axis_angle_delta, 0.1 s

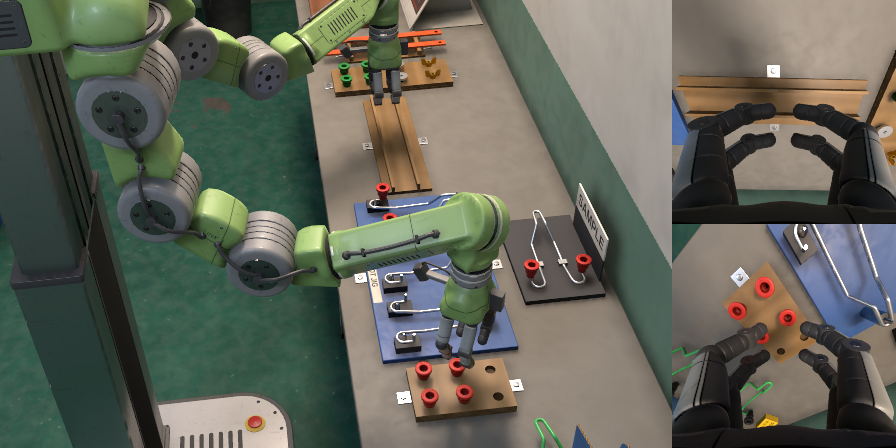R 520 -272 97, 0 1 -100, 58 81 0, 36, tips 18 -26 146, 18 26 147, -18 26 147, -18 -26 147. L 498 429 108, 0 0 -100, 1 100 0, 16, tips 19 16 130, 18 -16 131, -18 -16 131, -18 16 131. Base. Camera 261 -1222 1179, 5 76 -65, 99 -11 -4

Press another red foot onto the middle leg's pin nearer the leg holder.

right position: 0.4 -3.6 -0.3; rotation: -0.97 -0.21 -0.11 0.5; gripper: 3.6; thumb: 0.0 0.0 0.0; index: 0.0 0.0 0.0; middle: 0.0 0.0 -0.1; ring: 0.0 0.0 -0.1
left position: 0.0 0.0 0.0; thumb: 0.0 0.1 0.0; index: 0.0 0.0 0.0; middle: 0.0 0.0 0.0; ring: 0.0 0.0 0.0
base: 0.0 0.0 0.0
